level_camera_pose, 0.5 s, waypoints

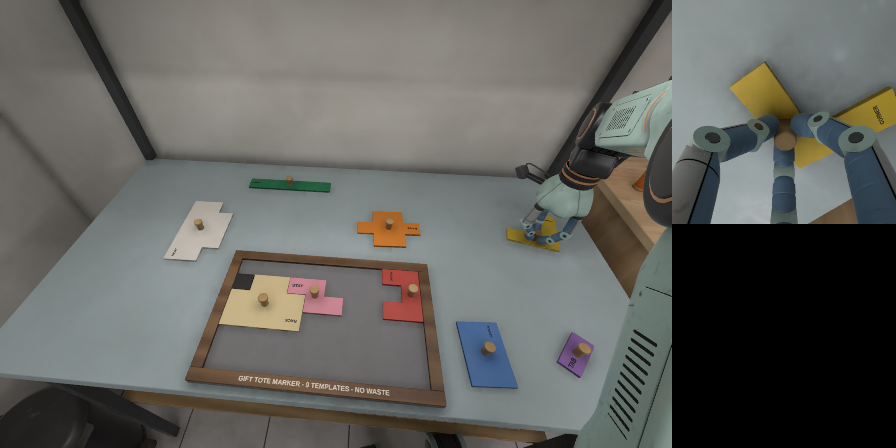R 439 504 440, 0 100 0, 99 0 12, 11, tips 0 -13 147, 13 8 147, -11 7 148. Base. Camera 528, 0 73 68, 100 0 0
R610626360500600500599500512011t500500500i500500500m500500500 B500500500

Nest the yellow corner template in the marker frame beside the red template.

R609618359500600500599500514000t500509494i487492492m513493491
